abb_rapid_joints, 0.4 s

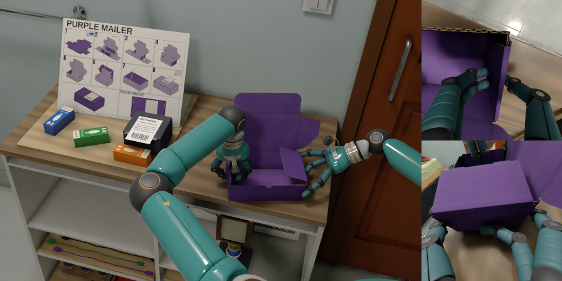R joints 103 44 -60 61 128 -61 27, 651 34 33, -3 85 -53, 100 0 -6, 98, tips 0 -88 138, 12 67 147, -12 -13 131. L joints 112 68 -67 84 91 -84 -46, 638 229 35, 16 -9 -98, -2 100 -9, 19, tips 0 24 144, 12 -13 144, -12 -11 144. Torso joints 302. Base. Camera -350 329 995, 76 -2 -64, 0 -100 4
T_ROB_R: MoveAbsJ [103.1,43.5,-59.6,61.0,127.8,-60.7,26.5], vmax, fine, tool0;
T_ROB_R: g_MoveTo 97.8;
T_ROB_R: Set_thumb [0.0,-87.7,138.0];
T_ROB_R: Set_index [11.5,67.0,147.4];
T_ROB_R: Set_middle [-11.5,-12.6,130.6];
T_ROB_L: MoveAbsJ [111.5,67.5,-67.4,84.0,90.5,-84.2,-45.8], vmax, fine, tool0;
T_ROB_L: g_MoveTo 19.1;
T_ROB_L: Set_thumb [0.0,24.0,143.8];
T_ROB_L: Set_index [11.5,-12.9,144.4];
T_ROB_L: Set_middle [-11.5,-11.4,144.2];
Set_torso [302.2];
Set_base [0.0,0.0,0.0];

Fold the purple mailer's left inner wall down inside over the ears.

T_ROB_R: MoveAbsJ [103.1,43.5,-59.7,61.2,127.8,-60.4,26.8], vmax, fine, tool0;
T_ROB_R: g_MoveTo 84.2;
T_ROB_R: Set_thumb [0.0,-84.6,140.0];
T_ROB_R: Set_index [11.5,54.0,148.9];
T_ROB_R: Set_middle [-11.5,-3.0,132.6];
T_ROB_L: MoveAbsJ [111.5,67.5,-67.4,84.0,90.6,-84.1,-45.8], vmax, fine, tool0;
T_ROB_L: g_MoveTo 0.0;
T_ROB_L: Set_thumb [0.0,14.4,141.7];
T_ROB_L: Set_index [11.5,-6.3,143.2];
T_ROB_L: Set_middle [-11.5,-5.4,143.2];
